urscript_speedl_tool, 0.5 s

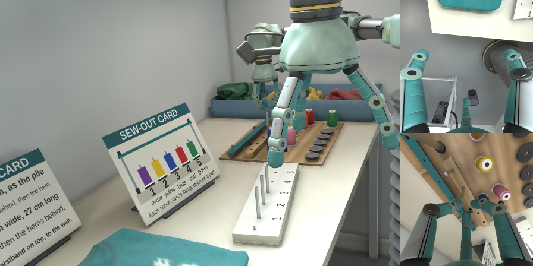R 194 373 1473, 0 100 -1, 9 -1 -100, 19, tips 0 -18 146, 15 9 146, -15 8 146. L 135 184 526, 0 100 0, -13 0 99, 142, tips 0 82 147, 71 -41 147, -71 -41 147. Camera 506, -3 29 96, 99 11 0

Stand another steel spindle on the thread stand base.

speedl(in_tool([0.003, -0.010, 0.008, 0.00, 0.00, 0.00]), a=5) # right
rq_move(221) # right
set_thumb([0.000, 0.000, 0.000]) # right
set_index([0.000, 0.000, 0.000]) # right
set_middle([0.000, 0.000, 0.000]) # right
speedl(in_tool([0.000, 0.000, 0.000, 0.00, 0.00, 0.00]), a=5) # left
rq_move(0) # left
set_thumb([0.000, 0.000, 0.000]) # left
set_index([0.000, 0.000, 0.000]) # left
set_middle([0.000, 0.000, 0.000]) # left
